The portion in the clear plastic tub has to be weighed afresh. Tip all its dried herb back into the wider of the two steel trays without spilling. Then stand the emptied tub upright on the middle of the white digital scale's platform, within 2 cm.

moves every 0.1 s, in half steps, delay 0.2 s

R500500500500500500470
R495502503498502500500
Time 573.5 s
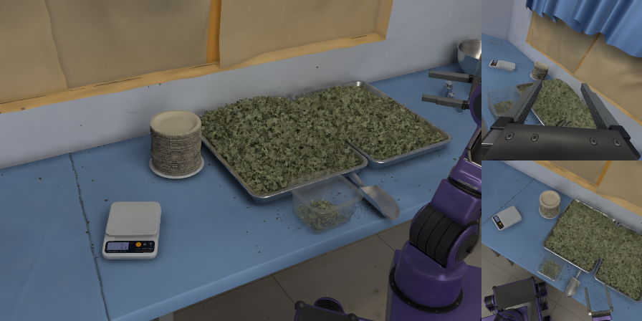C534 R628657575409507541536467587080e643604489

R486506510496504499500
R471514517491506496500
R453524528486512495500
R436532534482516494500
R428540534478520493500
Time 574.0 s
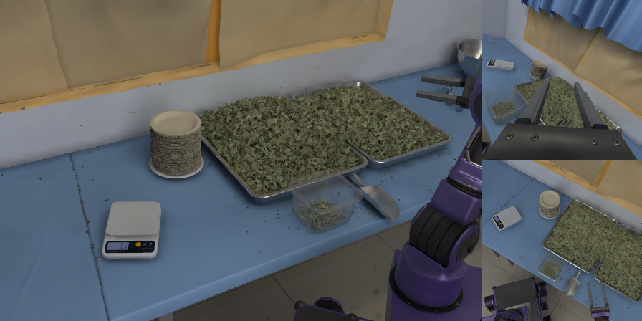C534 R624659578411511544539471587050e641603489

R423548531473524492500
R423554521471524491500
R426560510470524489500
R428566499470526489500
R435570487471526491500
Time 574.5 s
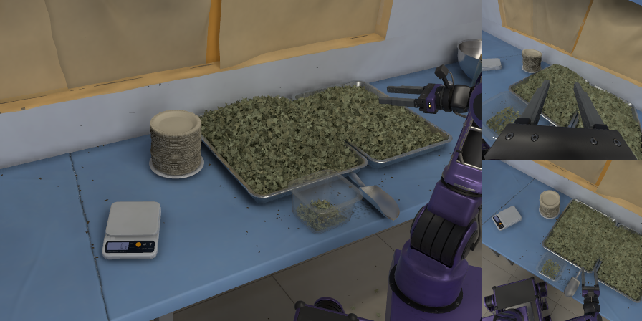C534 R603672586422528556555488583050e630599486

R443574477469526491500
R451576467470526489500
R459578457472524488500
R465580451473522492500
R473578449475520492500
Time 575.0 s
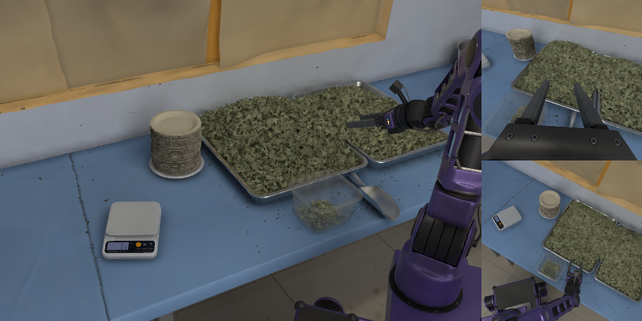C534 R586692580440551562573503568050e619596481

R480568453480518493500
R486556460484514494500
R492544469487508497500
R495526481491504498500
R498514490
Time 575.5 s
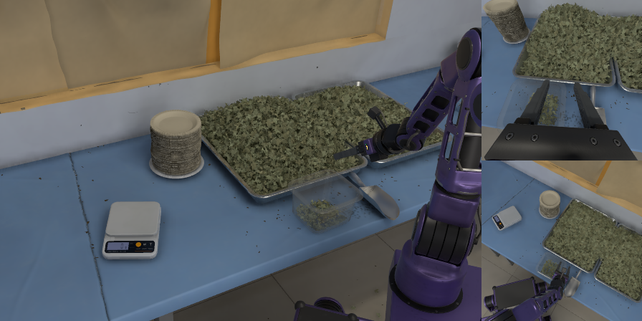C534 R580711568454566559584510554050e615596480

R499506496500502498500
hold
R500500500500500500500
hold
hold
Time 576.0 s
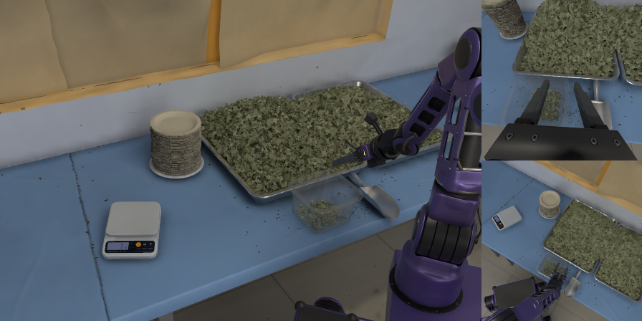C534 R580714566456568558585511552050e615596481

R499502504500500502500e511502510
R499510513503500503500e516508525
R500526516505502503500e518516547
R499546515507502504500e520526573
R501560512507500504500
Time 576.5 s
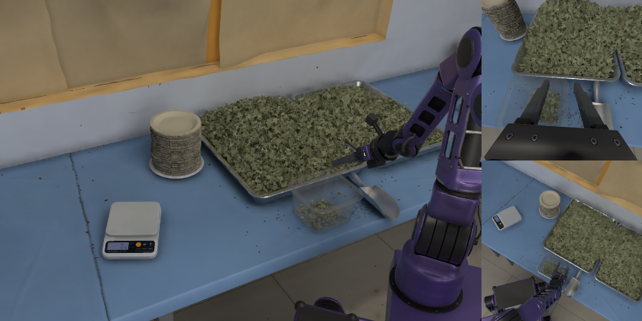C534 R580715568455567559585512552050e617597484

R501566506504500501500
R500558502
R502550500
R502538500
R500522500
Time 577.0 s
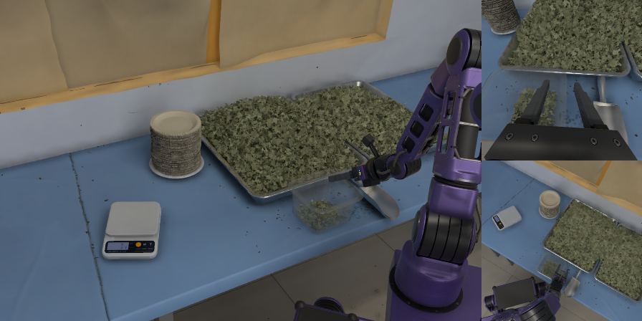C534 R580731570454564562585511552050e621606505

R500510500
hold
hold
R498500500500500500460
R498500500500500500460
R500500500500500500460
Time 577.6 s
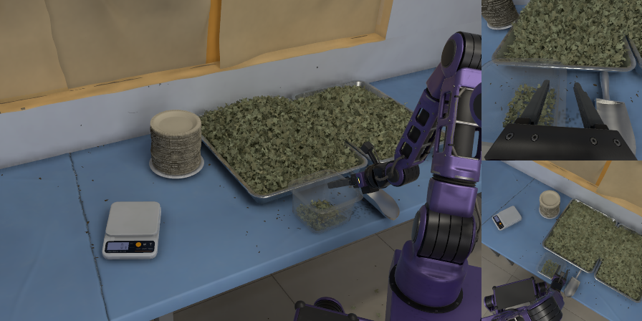C534 R580736570454564562585511552050e621610512

R500500500500500500469
hold
hold
hold
R500494500
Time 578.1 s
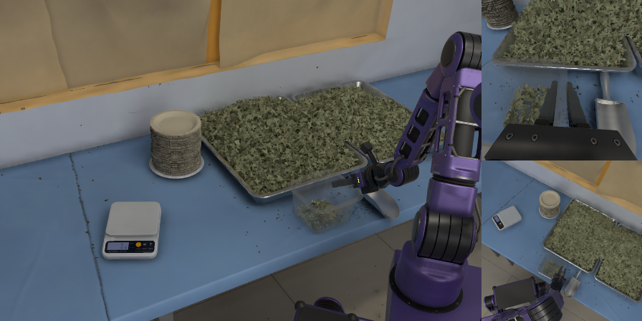C534 R580736570454564562585511552017e621610512

R500484500
R499464502
R499444504
R497420513
R494404526e496458406
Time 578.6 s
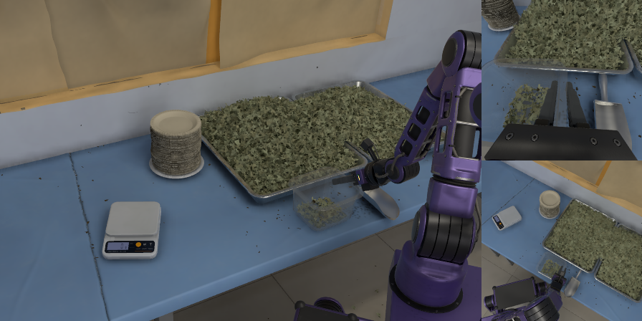C534 R580732570454564562585511552017e620607507

R489400540501496498500
R482400552509490494500
R474404562514484490500
R469412569515480486500
R463418577519476483500
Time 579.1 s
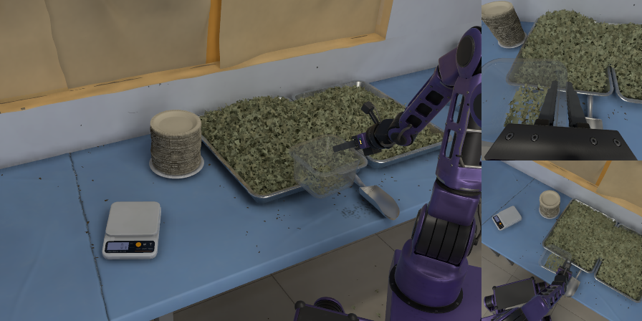C534 R577707579454563562583506556017e617597486

R458426580520474483500
R457434587522472480500
R456442589522472480500
R452450592522472482500
R451456596522474482500
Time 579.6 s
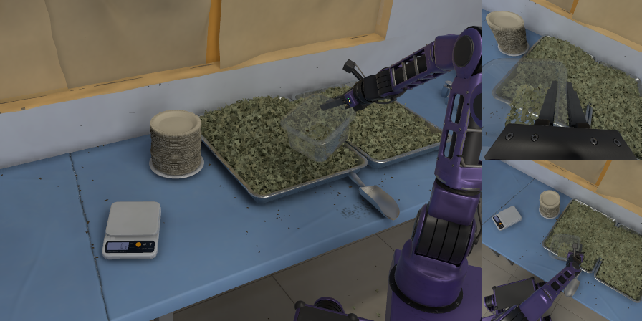C534 R567685601451561562567480572017e617598489

R454466600520476483500
R455474603519476483500
R460484598515480486500
R466490589512486489500
R475494568509490494500
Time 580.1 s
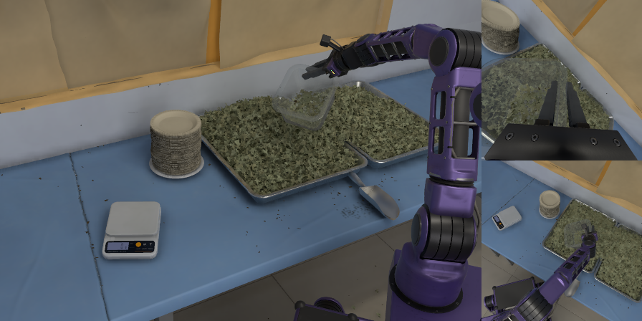C534 R555675628446558561541455579017e612608510

R486498543505494497500
R495498522
hold
R500500500500500500500
hold
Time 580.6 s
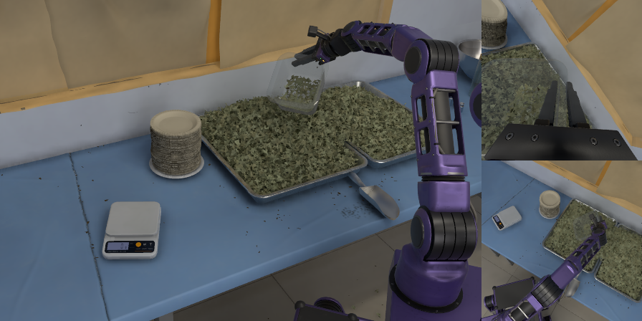C534 R549674645445557561531447579017e606618523

hold
hold
hold
R499496502503498497500
R493494506511498493500
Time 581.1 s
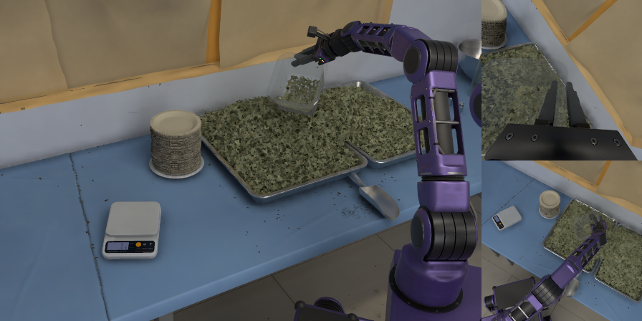C534 R549674645445557561531447579017e606618523

R486490510520498489500
R480488511529496485500
R476488510536494479500
R473490509542494478500
R471494501542494478500
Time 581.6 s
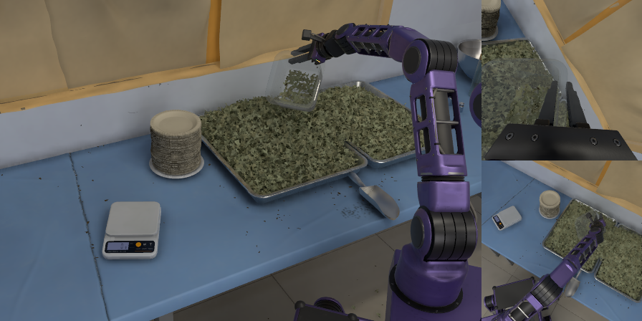C534 R546672647448552568524433570017e606618522

R476500495541494476500
R475500490543494475500e551528525
R476500485544492477500e543530527
R476504479544492479500e530528524
R477508475544492479500e518526522
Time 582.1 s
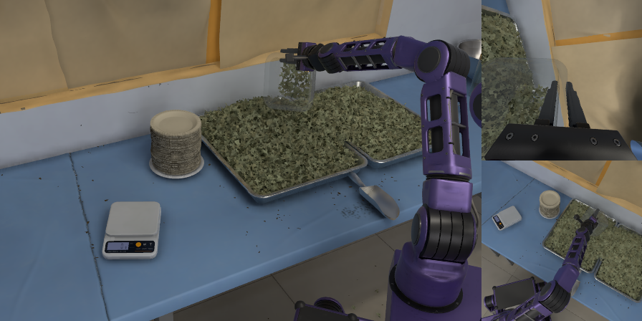C534 R539671647454532583502407537017e615622526

R478512468544494477500e509526520
R478514462543494475500e502522518
R476518450543492475500e493518514
R471520441546492477500
R471522439546494477500
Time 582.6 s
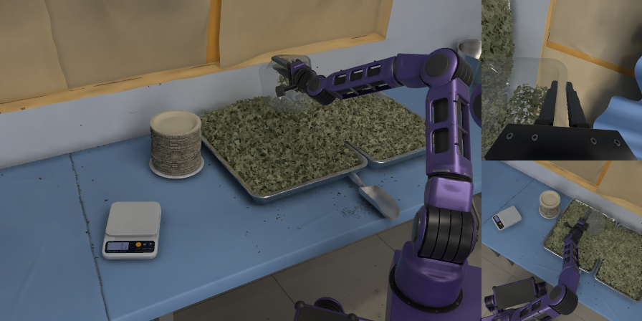C534 R533674640453506588479402495017e620629532

R473524441544494477500
R476524442544494477500
R477526446546494479500
R479522454547494480500
R484514461547496482500
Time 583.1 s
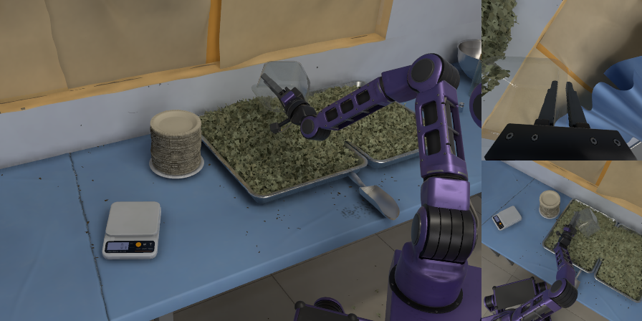C534 R525680623446480582459421454017e614634536

R488504468550496486500
R489498478547498489500
R493492487541500492500e483536516
R496488493538500495500
R500486498531500499500
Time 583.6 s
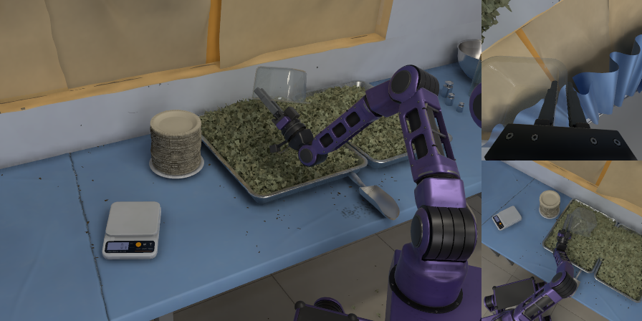C534 R520684613438456565451457424017e607644542

R498486499525500500500
R500490500518500500500
R500492502510500500500
R498494500504500499500
hold
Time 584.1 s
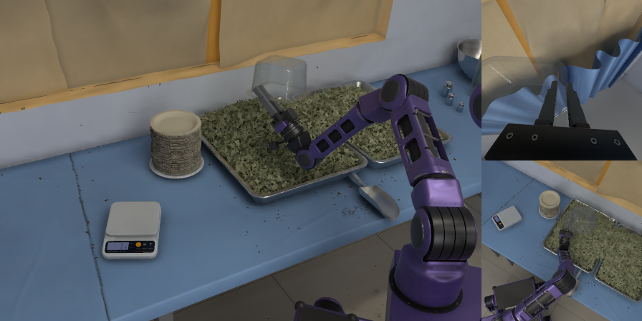C534 R520681612438441551450479416017e604651545

hold
hold
hold
hold
hold
hold
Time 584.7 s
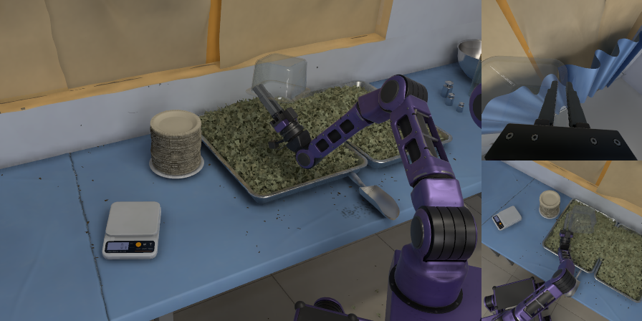C534 R519680612438441551450480416017e604651545

hold
hold
hold
hold
hold
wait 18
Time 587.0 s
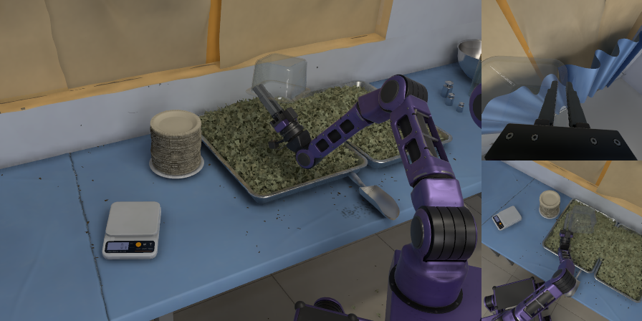C534 R519680612438441551450480416017e604651545

hold
hold
hold
hold
hold
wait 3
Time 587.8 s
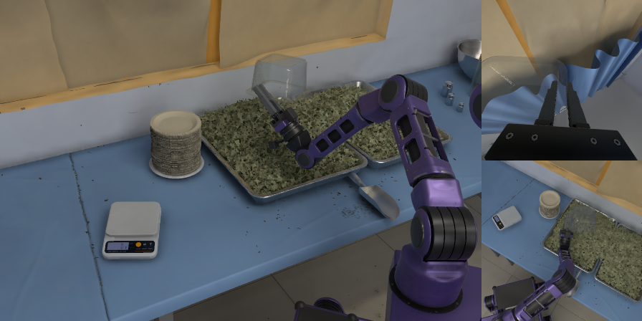C534 R519680612438441551450480416017e604651545

hold
hold
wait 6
R500496498498500500500
R500492498490500502500
R497484495481500507500
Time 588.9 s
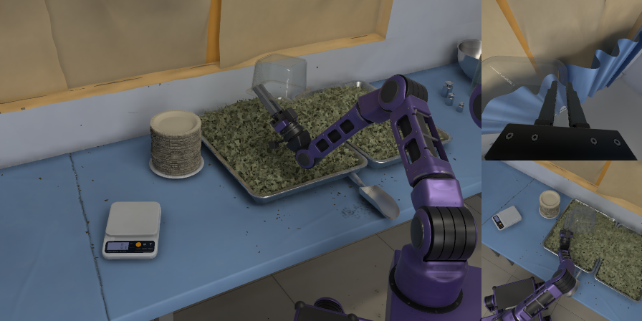C534 R519680612438441551450480416017e604651545

R494476491472500511500
R491470488460502514500
R490464484453502518500
R485462481447500519500
R485464481447500517500e524440463
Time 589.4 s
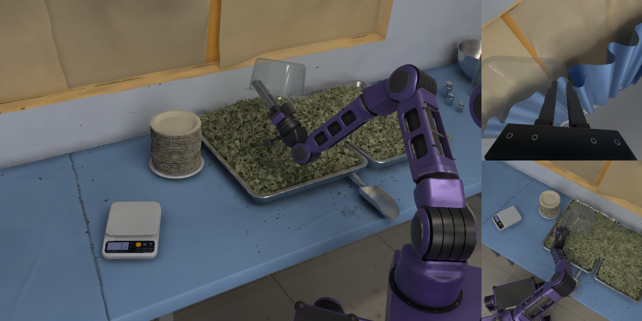C534 R518675610445451568454450426017e606643541

R483466480447500517500
R479470480447500517500
R474472477448500515500
R474476477446500515500
R472480476446500515500e508456457
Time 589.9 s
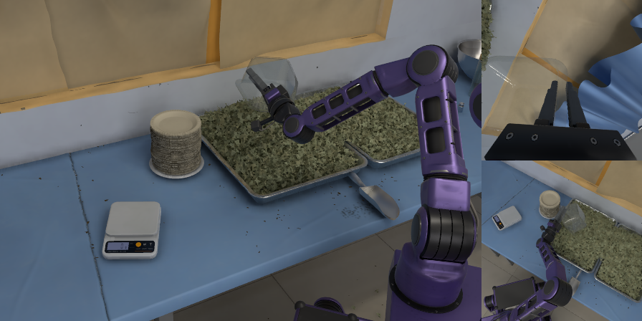C534 R513666605451484586467412465017e611626530

R469484475446498515500e505462460
R464490472446498513500e497466462
R459494469444498514500e490472465
R455500466444498514500e483480473
R450504465444498514500e478490487
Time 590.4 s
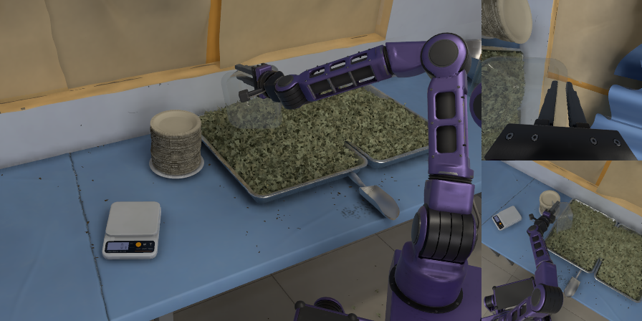C534 R504662597450524583483403517017e612614518

R443510460442498514500e480508511
R440516457442496514500
R435526454442496514500
R428532450442496514500
R421540445442494514500
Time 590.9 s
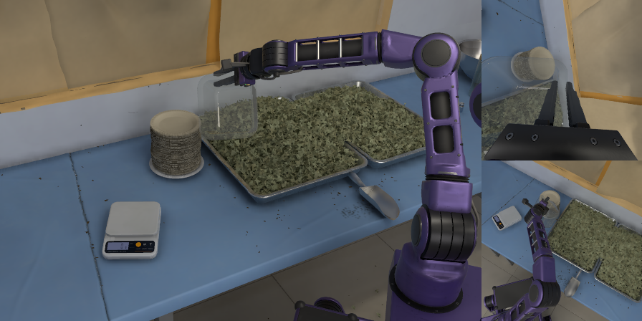C534 R488665587442556558495426567017e607615519

R416546442442494514500
R411554439443494512500
R406558436445494511500
R407562440449494510500
R411564446455494511500
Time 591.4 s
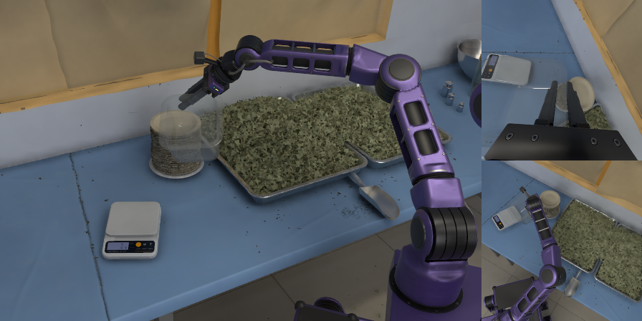C534 R465678572431570519498473596017e595635535

R412568449461494509500
R414568451467496508500
R419572454481498505500
R425576461
R440574471
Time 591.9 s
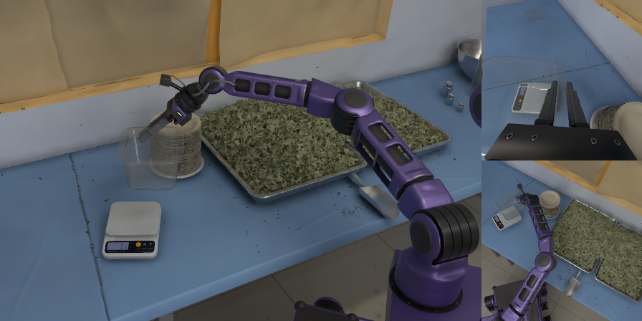C534 R439697558424565490494509599017e573659539

R456570482
R475560492
R488550495
R496532499
R500518498
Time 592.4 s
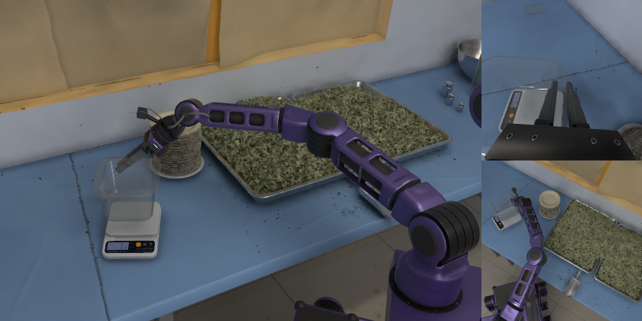C534 R426717552424564489494509599017e559672533

R502508500496500499500
hold
R500498500496500501500
hold
hold
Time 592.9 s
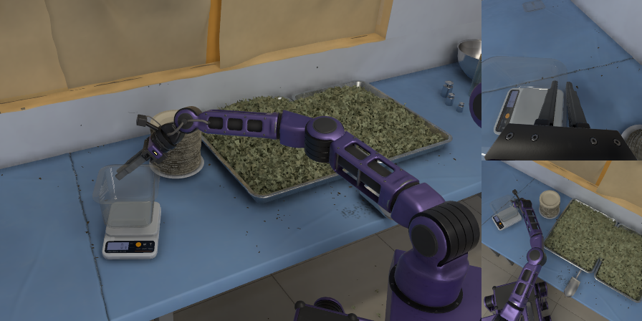C534 R426721552424564489494511599017e558676533

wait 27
R502504500
R502512500
R502518500
R502518500
R502516501
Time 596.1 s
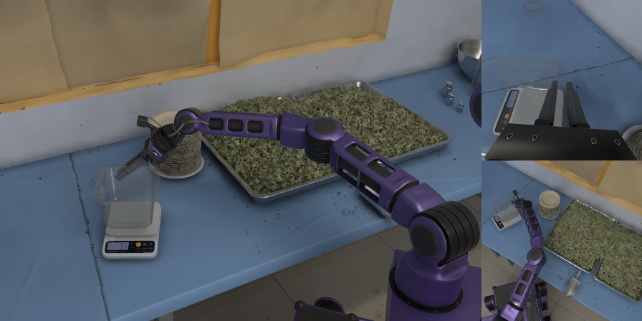C534 R426723552424564488494511599017e558677533

R502514501
R502510500
R502506500
hold
hold
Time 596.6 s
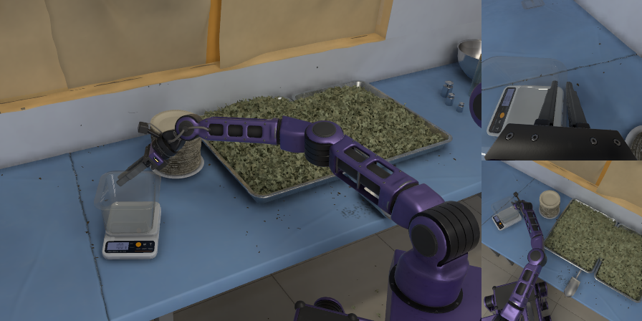C534 R426727552424564488494511599017e558679534

hold
R500498500
hold
hold
hold
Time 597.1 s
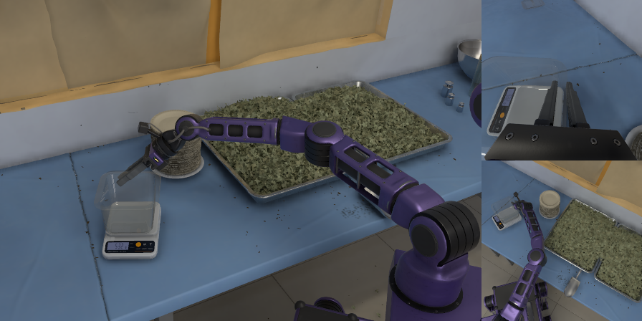C534 R426727552424564488494511599017e558679534

R500500500500500500540
R500500500500500500540
R502500500500500500539
hold
hold
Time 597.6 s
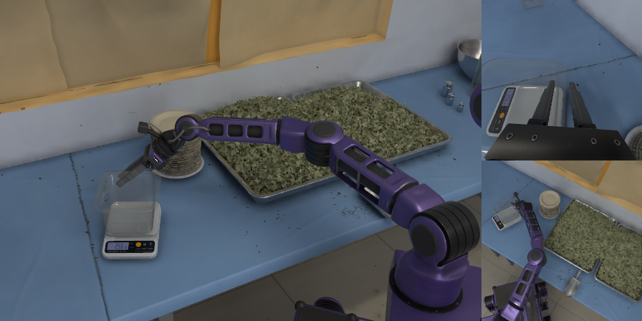C534 R426727552424564489494511599035e558679534

hold
R500500500
R502492500
R506480501498500500500
R515460503
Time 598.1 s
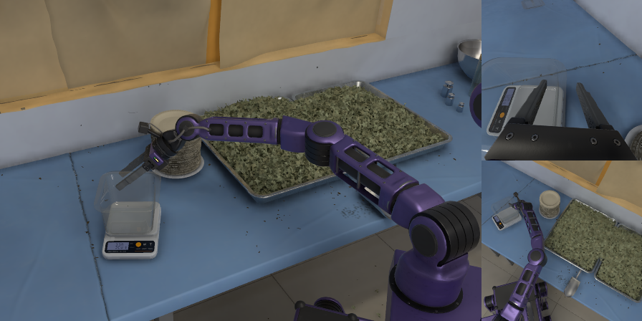C534 R426727552424564489494511599060e558679534

R521442503
R528428504
R534428506
R536432506
R532442505500500498500
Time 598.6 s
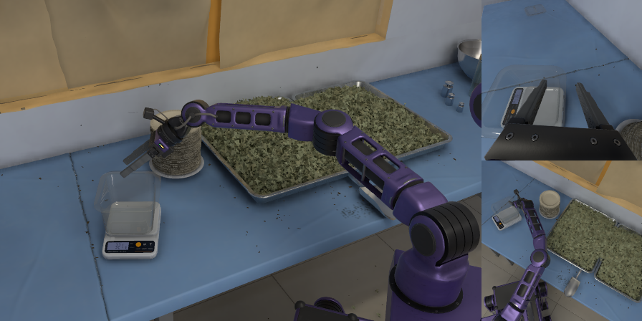C534 R431714553424563488494511599060e564671537

R524458505
R515476503
R506492501
hold
hold
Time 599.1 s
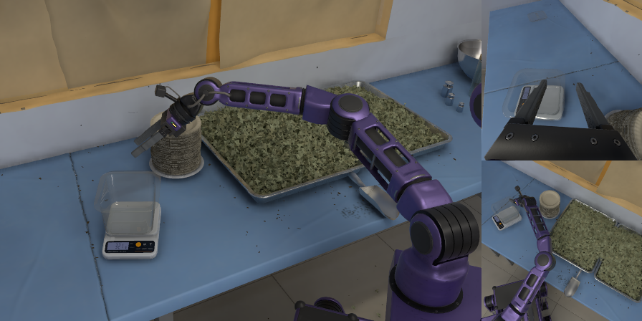C534 R438701554424564488494512599060e571663539

R500500500
hold
hold
hold
hold
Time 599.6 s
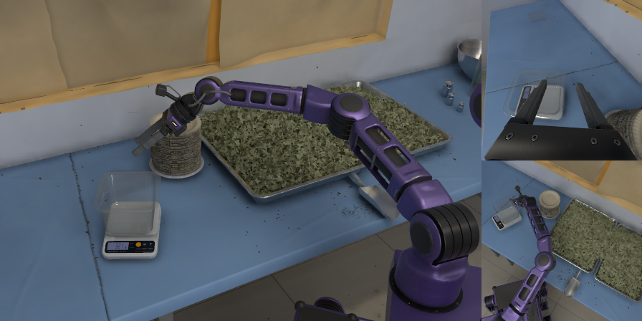C534 R439700554424564488494512599060e572663539

hold
hold
hold
